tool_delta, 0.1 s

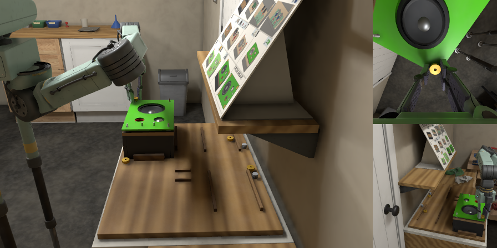R -201 432 1146, 0 100 0, -85 0 -53, 23. Base. Camera 590, 0 44 90, 100 0 0

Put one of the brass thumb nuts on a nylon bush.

R500500500500500501477 B500500500
